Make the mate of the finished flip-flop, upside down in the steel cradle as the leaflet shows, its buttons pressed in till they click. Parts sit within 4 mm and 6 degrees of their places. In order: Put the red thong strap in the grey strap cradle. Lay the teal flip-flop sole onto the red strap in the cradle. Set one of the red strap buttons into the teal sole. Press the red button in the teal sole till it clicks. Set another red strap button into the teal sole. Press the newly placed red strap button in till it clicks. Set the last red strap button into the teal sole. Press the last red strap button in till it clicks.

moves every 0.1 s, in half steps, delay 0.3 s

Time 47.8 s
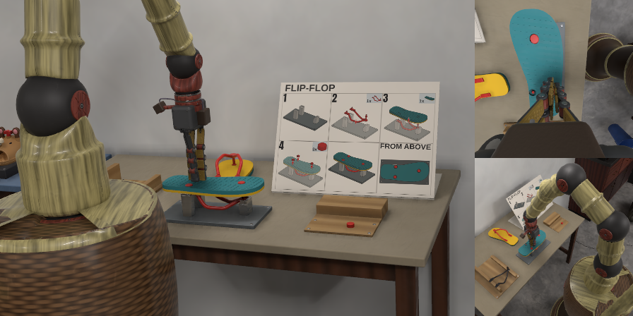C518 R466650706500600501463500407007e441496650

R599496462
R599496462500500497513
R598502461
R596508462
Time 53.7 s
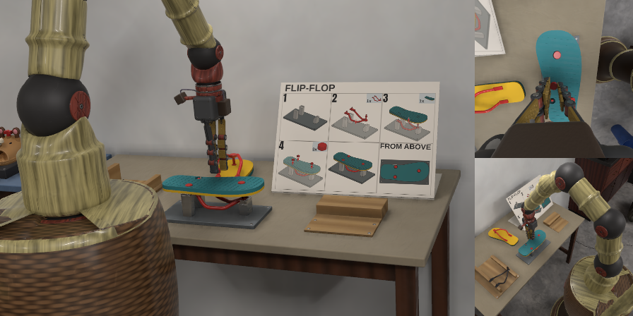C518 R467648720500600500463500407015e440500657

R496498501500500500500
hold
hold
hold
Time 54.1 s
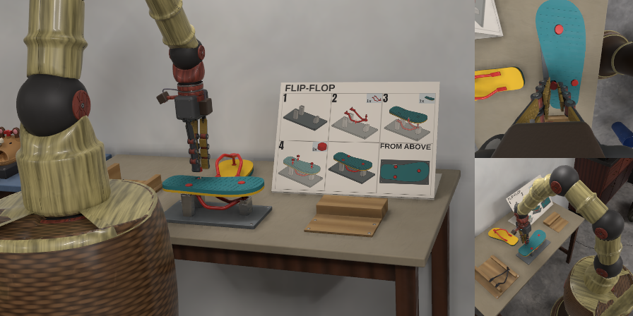C518 R462649723500600500463500407015e437500658

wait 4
R497506500
R496514501
R496516501
R497512500
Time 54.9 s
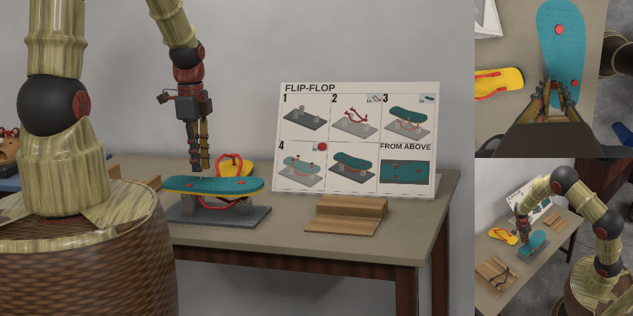C518 R462649723500600500463500407015e437500659

R499508498
R499504498
R499502498
R499500498
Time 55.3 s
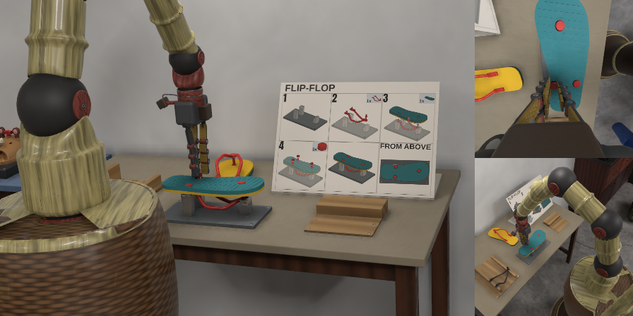C518 R462653723500600500463500407015e438503661

hold
hold
R500496500502500499510
R500496500502500499509
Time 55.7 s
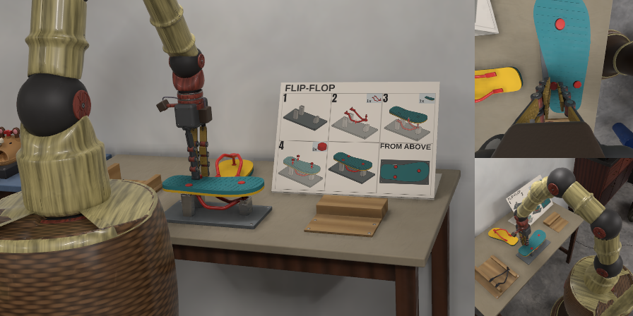C518 R462654723500600500463500407015e438503661

R499496498
hold
hold
hold
R499492498
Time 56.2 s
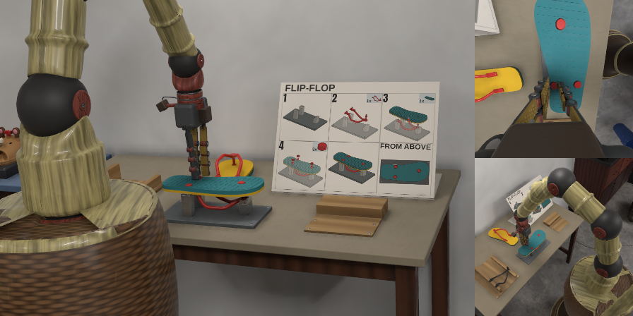C518 R462654723501600500463500407025e438503661

R499488498500500500475
hold
hold
hold
hold
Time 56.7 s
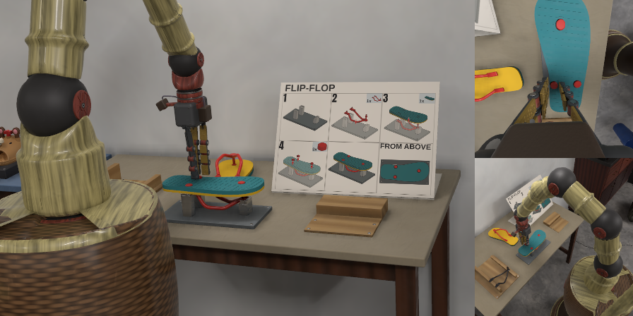C518 R462652723501600500463500407018e437502661

hold
hold
R499500498
R499506498
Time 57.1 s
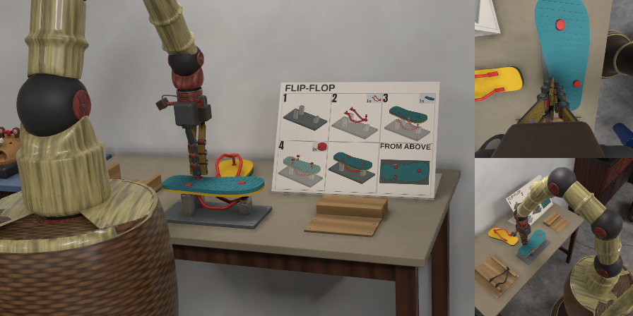C518 R462653723500600500463500407000e437502661

R500508497
R500508497
R499512498
R498516497
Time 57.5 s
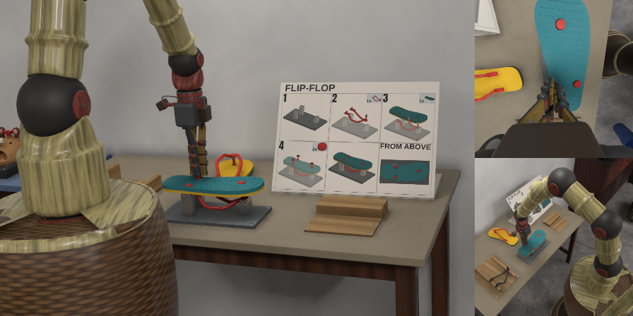C518 R462654724500600500463500407000e438503661

hold
hold
R500500497498500501509
R499482496498500501510
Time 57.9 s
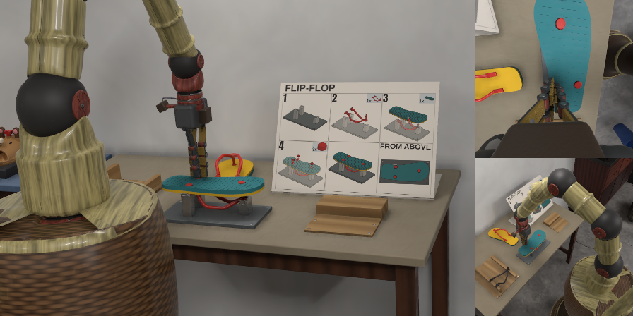C518 R462654724501600501463501407000e438504662

R502452493
R508426487502500499540
R519416471
R529422459500500500540
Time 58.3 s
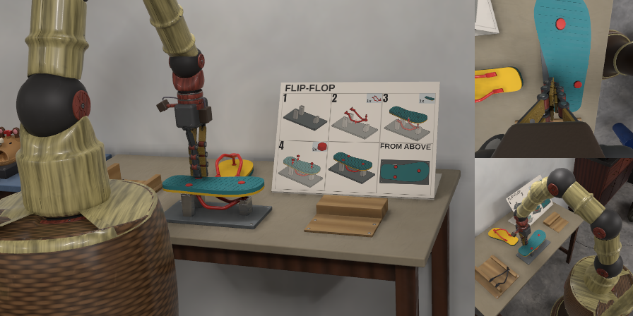C518 R462652724500600499463499407000e437501659

R535432460498500501540
R533444464498500501540
R524460472498500501540
R516472481498500501538
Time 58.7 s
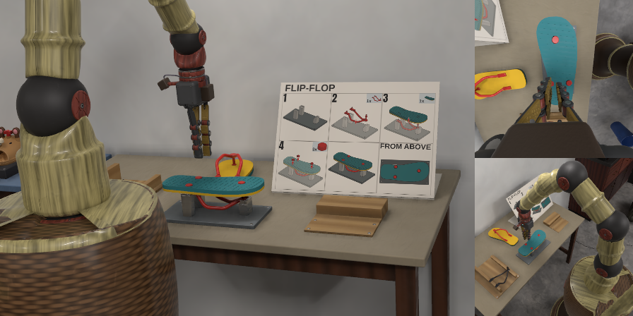C518 R468634716500600501463501407023e436491648

R507486490
R501494494499500498500
hold
hold
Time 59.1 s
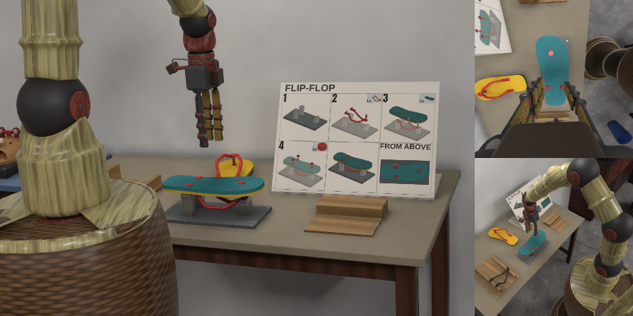C518 R472628712500600501463500407054e437488643

hold
hold
hold
hold
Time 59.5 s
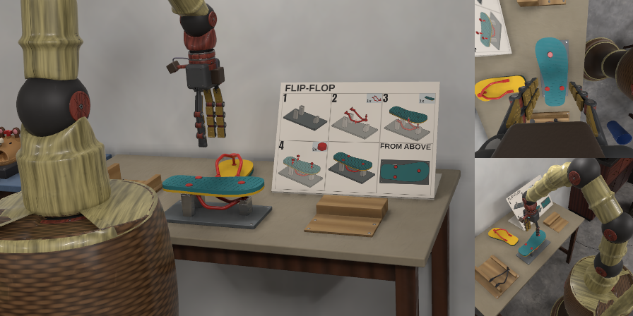C518 R472628712500600500463500407069e436488643

hold
hold
hold
hold
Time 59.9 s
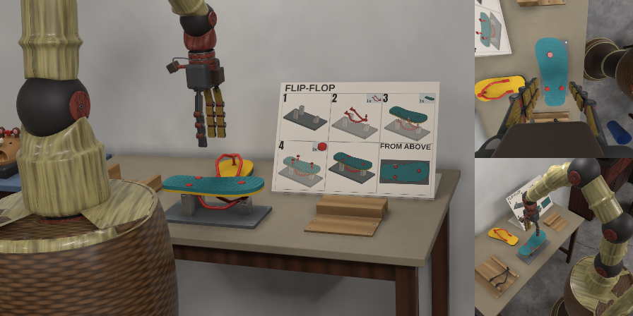C518 R472628712500600500463500407069e436488643

hold
hold
hold
hold
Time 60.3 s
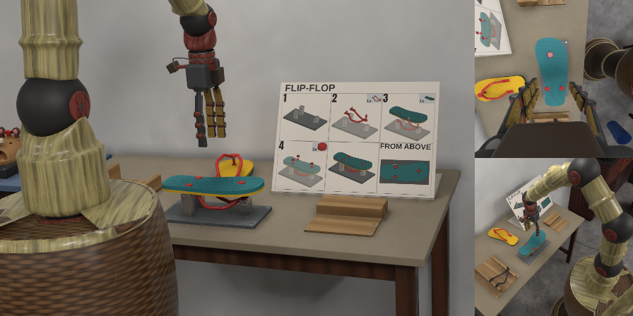C518 R472628712500600500463500407069e436488643

done
